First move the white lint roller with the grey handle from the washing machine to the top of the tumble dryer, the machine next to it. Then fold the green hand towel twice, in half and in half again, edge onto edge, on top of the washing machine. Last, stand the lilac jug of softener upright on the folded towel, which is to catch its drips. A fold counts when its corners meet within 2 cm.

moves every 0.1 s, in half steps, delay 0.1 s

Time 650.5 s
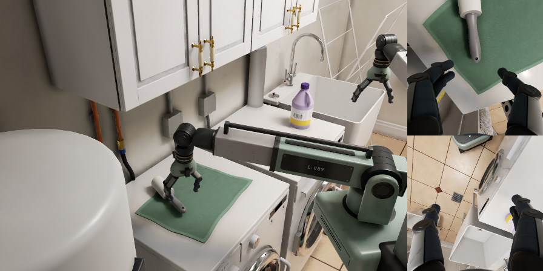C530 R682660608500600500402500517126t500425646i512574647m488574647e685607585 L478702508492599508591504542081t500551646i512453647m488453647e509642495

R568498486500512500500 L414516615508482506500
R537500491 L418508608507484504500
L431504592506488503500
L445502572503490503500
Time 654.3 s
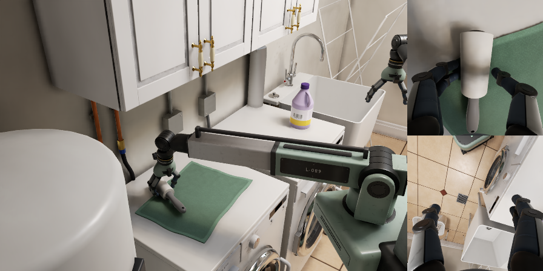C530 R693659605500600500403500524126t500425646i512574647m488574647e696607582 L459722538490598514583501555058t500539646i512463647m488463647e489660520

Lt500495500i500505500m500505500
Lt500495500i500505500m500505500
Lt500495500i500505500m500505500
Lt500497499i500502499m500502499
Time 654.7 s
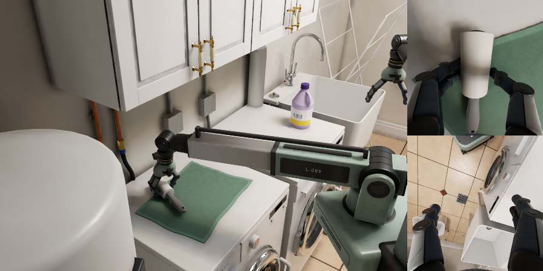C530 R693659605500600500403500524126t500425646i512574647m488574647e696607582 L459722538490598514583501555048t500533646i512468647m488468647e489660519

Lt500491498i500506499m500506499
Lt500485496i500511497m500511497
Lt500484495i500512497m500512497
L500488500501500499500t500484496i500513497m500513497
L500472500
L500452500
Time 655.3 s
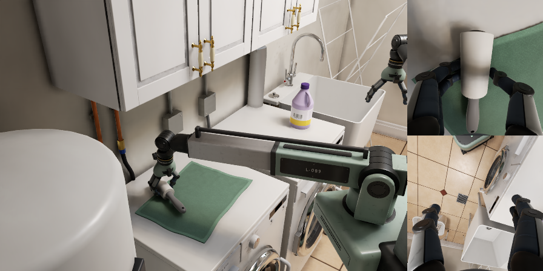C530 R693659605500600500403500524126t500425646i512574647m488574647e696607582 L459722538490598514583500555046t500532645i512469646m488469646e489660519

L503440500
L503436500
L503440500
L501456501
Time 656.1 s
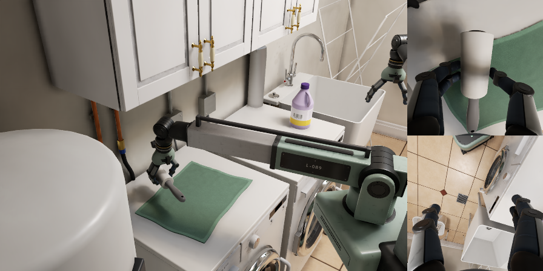C530 R693659605500600500403500524126t500425646i512574647m488574647e696607582 L459709538491598515583500555046t500532645i512469646m488469646e488648519

L518496524500504500500
L535494552500510500500
L558492583500516500500
L571492602499520499500
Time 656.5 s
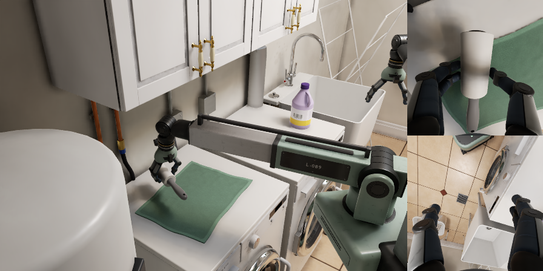C530 R693659605500600500403500524126t500425646i512574647m488574647e696607582 L462708542491598515585500553046t500532645i512469646m488469646e490648522

L582492613499522499500
L588492616500524500500
L589492614500524500500
L591494610500524500500
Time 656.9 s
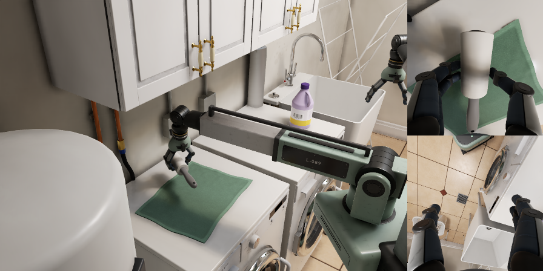C530 R693659605500600500403500524126t500425646i512574647m488574647e696607582 L476707561493599515591500542046t500532645i512469646m488469646e500647536

L591494604500522500500
L592496600500522500500
L592496597500522500500
L594496596500522500500
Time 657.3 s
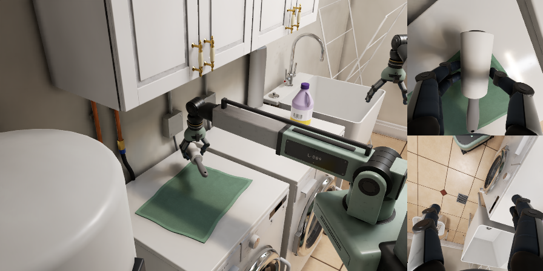C530 R693659605500600500403500524126t500425646i512574647m488574647e696607582 L491707578495599516596500529046t500532645i512469646m488469646e512647551

L595496592500522500500
L596498588500522500500
L598498583500520500500
L598500580501520499500
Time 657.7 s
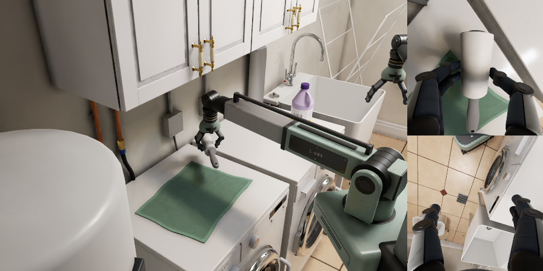C530 R693659605500600500403500524126t500425646i512574647m488574647e696607582 L506707594497599516599500517046t500532645i512469646m488469646e524647564

L598500578501520499500
L598500575501520499500
L598500572500520500500
L598502569500520500500
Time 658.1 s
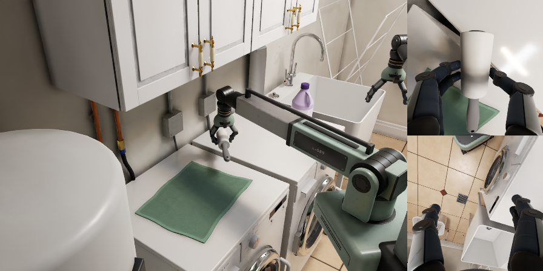C530 R693659605500600500403500524126t500425646i512574647m488574647e696607582 L525708608499599516600500504046t500532645i512469646m488469646e540647578

L598502566500520500500
L598502563501520499500
L598502561501518499500
L596504556501518499500
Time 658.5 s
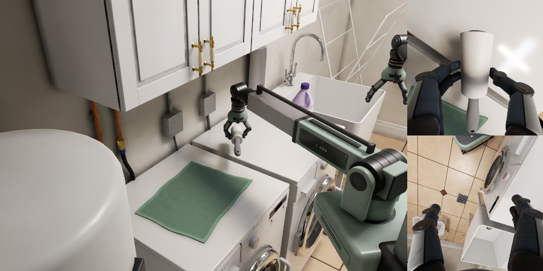C530 R693659606500600500403500524126t500425646i512574647m488574647e696607582 L539708618501599516600500494046t500532645i512469646m488469646e550648585

L596504554500518500500
L596504551500518500500
L598504549500518500500
L596506548501516499500
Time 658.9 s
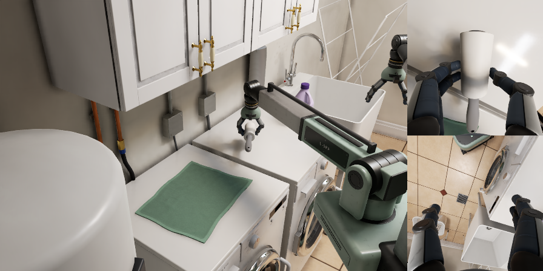C530 R693659606500600500403500524126t500425646i512574647m488574647e696607582 L555709627503599516599500484046t500532645i512469646m488469646e562649593

L596506545501516499500
L593506542501516499500
L591510539500516500500
L583518535500514500500
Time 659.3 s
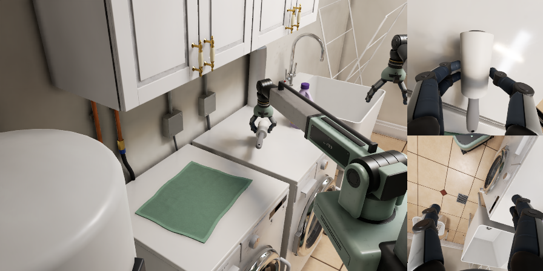C530 R693659606500600500403500524126t500425646i512574647m488574647e696607582 L573711635505599516596500473046t500532645i512469646m488469646e578650602

L568534528500512500500
L548548520
L527554510501504499500
L513552504
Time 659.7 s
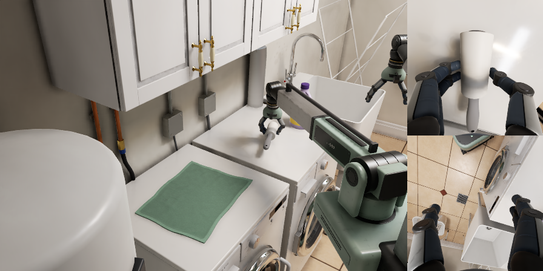C530 R694659606500600500403500524126t500425646i512574647m488574647e696607582 L582717639506599516595500468046t500532645i512469646m488469646e584654605

L504534501
hold
hold
hold
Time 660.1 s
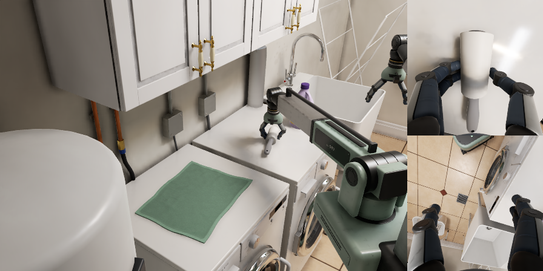C530 R694659606500600500403500524126t500425646i512574647m488574647e696607582 L583723640506598516595499468046t500532645i512469646m488469646e586661606

hold
L500498500
hold
hold
L499498499
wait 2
Lt500492499i500507499m500507499
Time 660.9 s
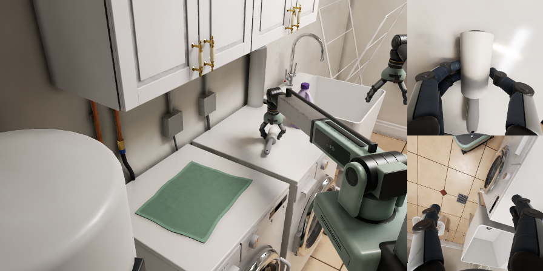C530 R694659606500600500403500524126t500425646i512574647m488574647e696607582 L583723640506598516595499468046t500532645i512469646m488469646e585661606

Lt500501500i500501500m500501500
Lt500502500i500498500m500498500
Lt500504500i500496500m500495500
Lt500508500i500490500m500490500
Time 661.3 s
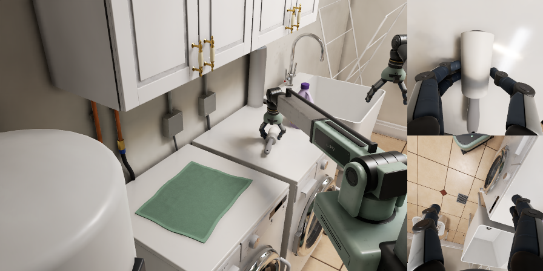C530 R694659606500600500403500524126t500425646i512574647m488574647e696607582 L582723640506598516595499468050t500535646i512467647m488468647e585661606

Lt500508500i500492500
Lm500495500
Lt500502500
hold
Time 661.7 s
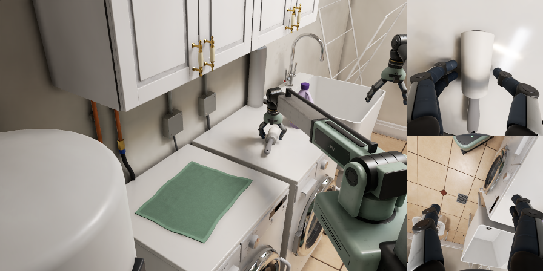C530 R694659606500600500403500524126t500425646i512574647m488574647e696607582 L582723640506598516595499468065t500542646i512459647m488459647e585661606

hold
hold
hold
L501482499500502503500
L500456494
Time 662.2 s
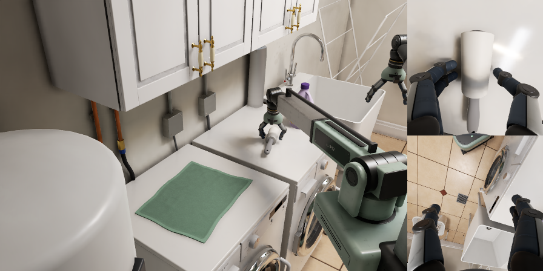C530 R694659606500600500403500524126t500425646i512574647m488574647e696607582 L583723640506598516595499468065t500542646i512459647m488459647e585661606

L500424492
L497402486
L480402466499486499500
L453426431494466497500
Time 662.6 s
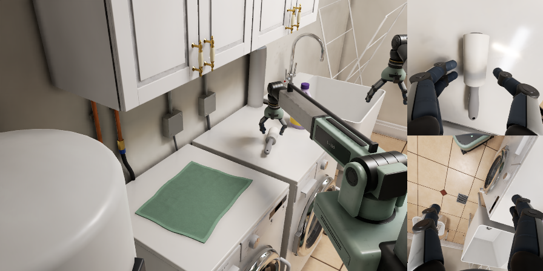C530 R694659606500600500403500524126t500425646i512574647m488574647e696607582 L582713639505598517594501467065t500542646i512459647m488459647e586652604

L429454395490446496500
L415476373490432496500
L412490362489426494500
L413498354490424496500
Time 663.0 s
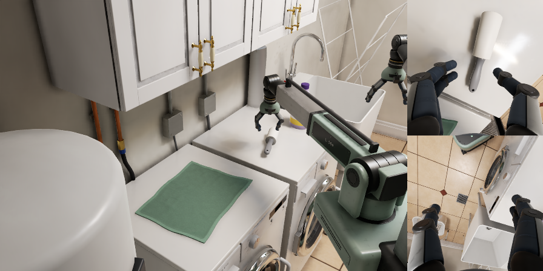C530 R693659606500600500403500524126t500425646i512574647m488574647e696607582 L573704625503599514600498492065t500542646i512459647m488459647e579644592

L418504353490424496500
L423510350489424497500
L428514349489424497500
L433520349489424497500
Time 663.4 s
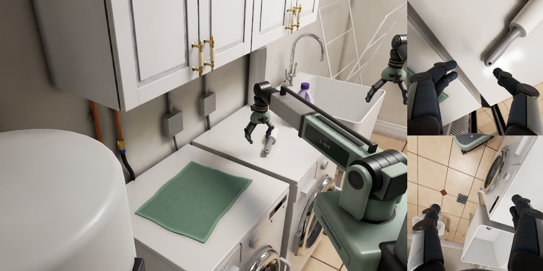C530 R694659605500600500403500524126t500425646i512574647m488574647e696607582 L559704600501600509593496535065t500542646i512459647m488459647e569644572

L439522352489426497500
L446526356490430499500
L456524374490438499500
L466522398492450500500
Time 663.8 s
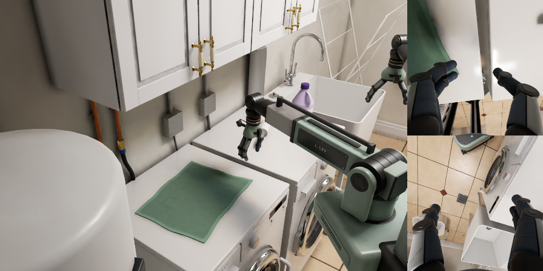C530 R693659605500600500403500524126t500425646i512574647m488574647e696607582 L547708572500600503566498575065t500542646i512459647m488459647e561648548

L479514434494466500500
L490508465
hold
hold
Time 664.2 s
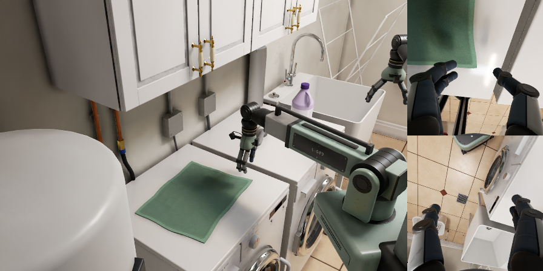C530 R693659605500600500403500524126t500425646i512574647m488574647e696607582 L543711561500600500551500586065t500542646i512459647m488459647e560650542

L500498500
hold
L500502500t500494500i500506500m500506500
L497518497t500488500i500512500m500512500
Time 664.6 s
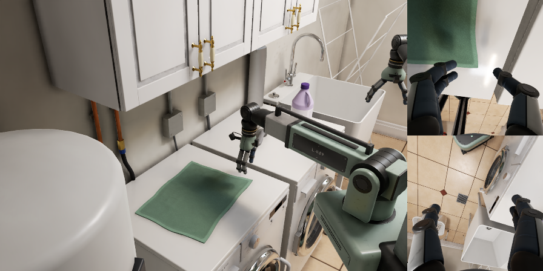C530 R693659605500600500403500524126t500425646i512574647m488574647e696607582 L543711561500600500551500586065t500542646i512459647m488459647e559650542

L496540496t500488500i500512500m500512500
L496556493500498500500t500496500i500503500m500503500
L497560494t500485497i500511498m500511498
L497556494t500494499i500504499m500504499
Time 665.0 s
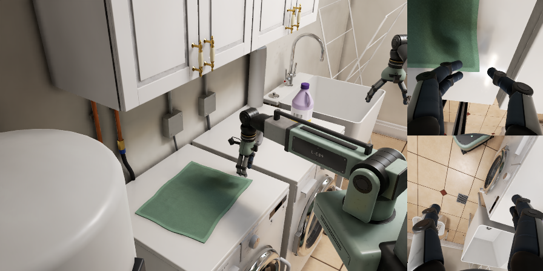C530 R693659605500600500403500524126t500425646i512574647m488574647e696607582 L542719560500600500550500586043t500530645i512470646m488470646e559656541

L499546499t500487497i500511498m500511498
L499530499t500505501i500498501m500498501
hold
hold
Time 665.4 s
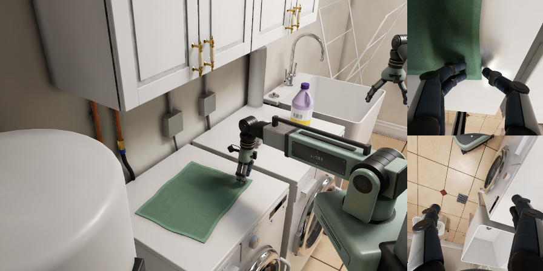C530 R693659605500600500403500524126t500425646i512574647m488574647e696607582 L542725560500600500550500587030t500523644i512476646m488476646e559661541

hold
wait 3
L501502501
L501504501
L500506500
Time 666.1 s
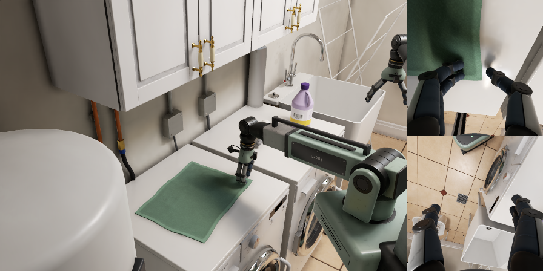C530 R693659605500600500403500524126t500425646i512574647m488574647e696607582 L542726560500600500550500586039t500529645i512472647m488473647e559662541

L500504500
hold
hold
L500502497t500496500i500505500m500505500
L499502496
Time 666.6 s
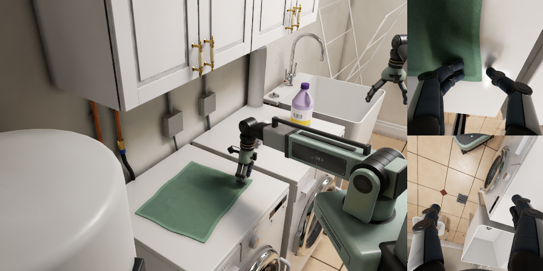C530 R694659605500600500403500524126t500425646i512574647m488574647e696607582 L542726560500600500550500587039t500529645i512472646m488473646e559662541

L497502494t500496500
L497500494t500496500i500505500m500505500
L496500493t500496500i500505500m500504500
L496502493t500496500m500504500
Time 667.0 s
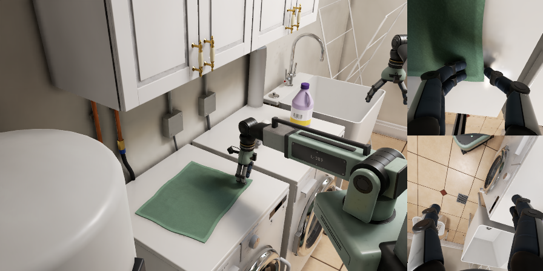C530 R694659605500600500403500524126t500425646i512574647m488574647e696607582 L542726559499600500550500587030t500524645i512477646m488477646e558662540

L496502493t500496500i500504500m500504500
L496502493t500496500i500504500m500504500
L496502493t500496500i500504500
L496502493t500496501i500504501m500503501
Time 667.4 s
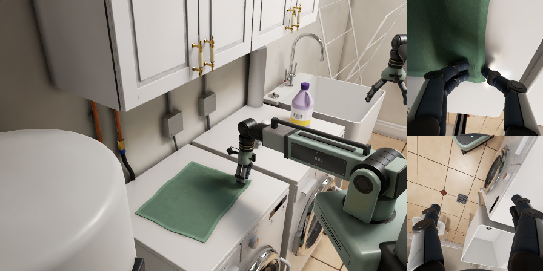C530 R694659605500600500403500524126t500425646i512574647m488574647e696607582 L541726558500600500550500587020t500520645i512482646m488482646e558662539

L496502493t500496501i500504501m500503501
L496504493t500495500i500504501m500503501
L496504493t500494500i500504501m500504501
L494504492t500494499i500505500m500504500
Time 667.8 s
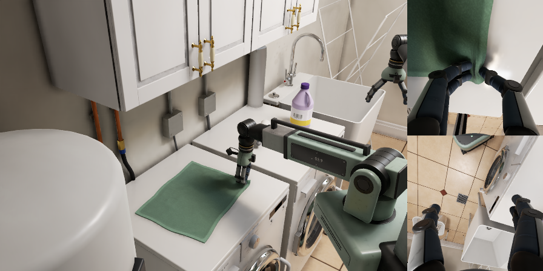C530 R694659605500600500403500524126t500425646i512574647m488574647e696607582 L540726557499600500550500587010t500515646i512487646m488487646e557662538

L496502493t500495500i500505500m500504501
Lt500494500i500505500m500504501
Lm500503501
Lt500498499i500505500m500505500
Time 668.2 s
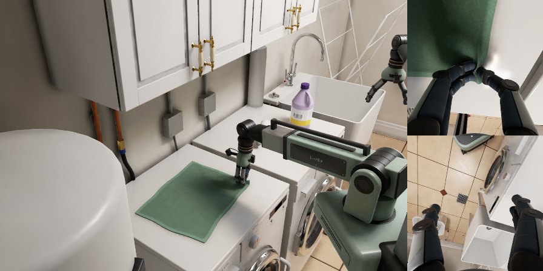C530 R694659605500600500403500524126t500425646i512574647m488574647e696607582 L540726555499600500550500587001t500511646i512492647m488492646e557662537

Li500506500m500506500
Lm500504499
L499496499t500489495i500506497m500505497
L494478489t500477489i500514493m500514493
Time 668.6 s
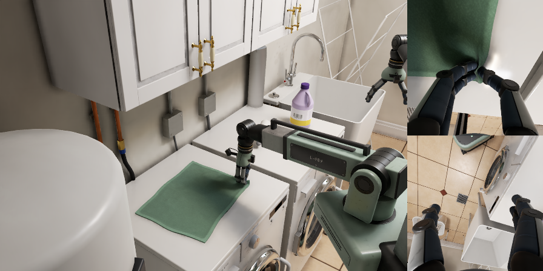C530 R694659605500600500403500524126t500425646i512574647m488574647e696607582 L539726555499600500550500587001t500513647i512495648m488495647e557662537

L487456476t500467481i500521487m500522488
L479428462499502499500t500466479i500524486m500524486
L473412453
L466404443
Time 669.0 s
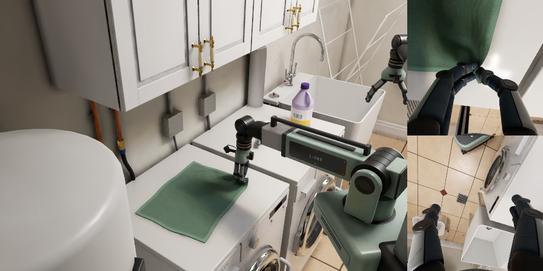C530 R693659605500600500403500524126t500425646i512574647m488574647e696607582 L536717550500600500551500586000t500509646i512496647m488495647e554654533

L462406436
L457412427
L453420419
L449432410
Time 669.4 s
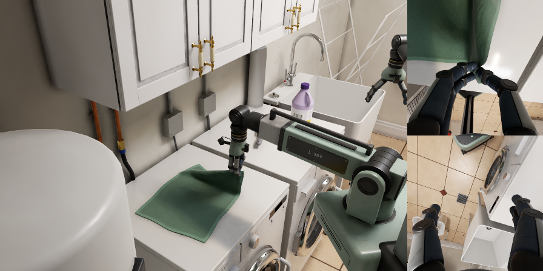C530 R693659605500600500403500524126t500425646i512574647m488574647e696607582 L530702539500600500551500586000t500509646i512496647m488495647e549642523

L443442404
L440458398
L439472397
L440492395
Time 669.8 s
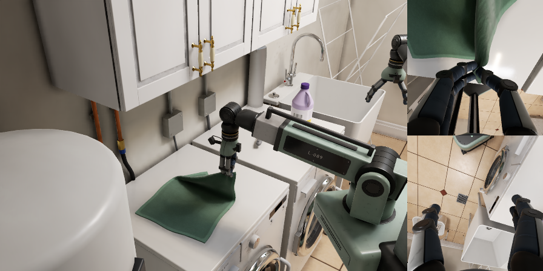C530 R693659605500600500403500524126t500425646i512574647m488574647e696607582 L521694524500600500551500586000t500509646i512496647m488495647e543637514

L440508398
L445526403
L448540408
L452550415
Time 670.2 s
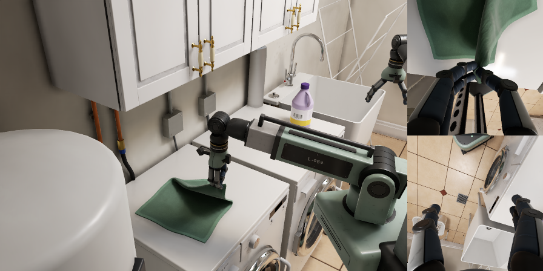C530 R693659605500600500403500524126t500425646i512574647m488574647e696607582 L511696508501600500551500586000t500509646i512496647m488495647e535637500

L456554425
L462556434
L466558441
L470560448500498500500
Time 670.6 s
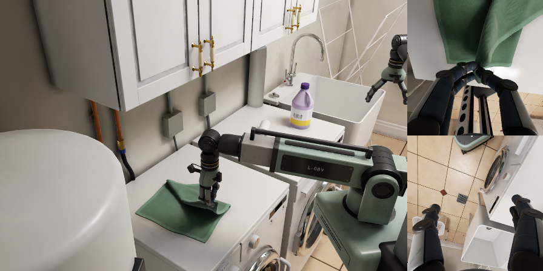C530 R693659605500600500403500524126t500425646i512574647m488574647e696607582 L503707494501600500551500586000t500509646i512496647m488495647e527646488

L474558452
L479558459
L480556463
L482554468
